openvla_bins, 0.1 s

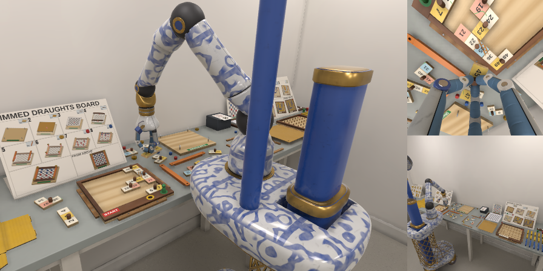R -221 55 1046, -2 93 37, -78 -25 58, 5, tips 0 -12 145, 9 5 145, -9 5 144. Base. Camera 542, 3 -93 -36

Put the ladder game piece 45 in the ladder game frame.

128 128 128 128 128 128 14 128 128 128 128 128 128 128 128 128 129 136 128
